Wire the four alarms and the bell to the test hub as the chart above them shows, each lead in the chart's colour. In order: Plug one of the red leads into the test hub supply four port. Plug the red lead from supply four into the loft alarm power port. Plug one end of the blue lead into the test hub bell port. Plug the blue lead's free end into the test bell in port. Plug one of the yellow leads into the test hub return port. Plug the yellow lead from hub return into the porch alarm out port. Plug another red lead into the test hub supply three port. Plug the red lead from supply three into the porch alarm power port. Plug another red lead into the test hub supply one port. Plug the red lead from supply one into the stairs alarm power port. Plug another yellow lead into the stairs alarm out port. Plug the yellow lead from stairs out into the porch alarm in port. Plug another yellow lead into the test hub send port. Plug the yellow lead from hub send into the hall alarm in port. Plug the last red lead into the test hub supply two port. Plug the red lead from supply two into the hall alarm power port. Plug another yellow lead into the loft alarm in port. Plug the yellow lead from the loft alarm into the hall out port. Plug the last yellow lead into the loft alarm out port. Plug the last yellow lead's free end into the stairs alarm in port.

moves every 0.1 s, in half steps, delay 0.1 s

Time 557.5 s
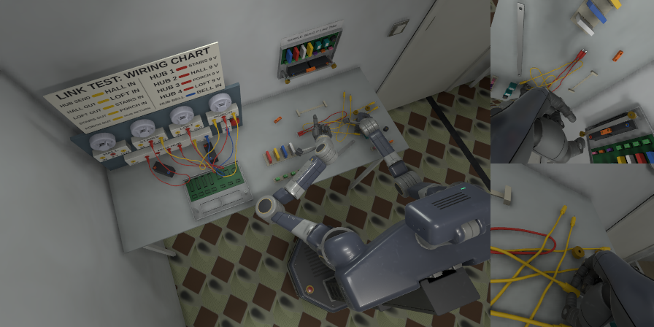C570 R637871440500600500527500596000t518535605i519556607m506543572r490540564l479539558e666820343 L568800410490500600474404498016t515475624i516432625m506457574r490460566l478461559e518793308

R501492498m500500497
R501484498m500500497r500500497l500500498
R498468499m500500497r500500497l500500498
R494452500
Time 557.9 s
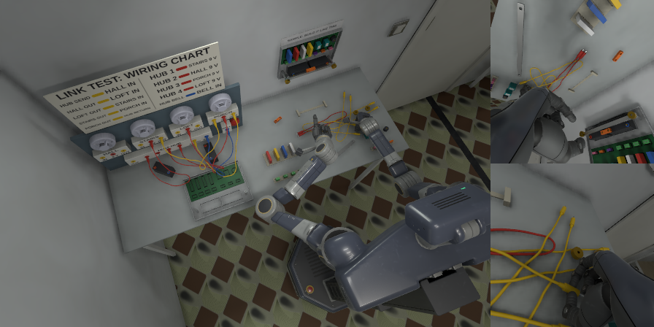C570 R637870440500600500527500596000t517536605i521556608m506543569r490540561l479540555e666820343 L568800410490500600474404498016t515475624i516432625m506457574r490460566l478461559e518793308

R492436499503496499500t502511494i501488492m500500497r500501497l500501498
R493424502507490498500
R497416503513480499500m500500497r500501498l500501498
R499414502518472498500e524504494
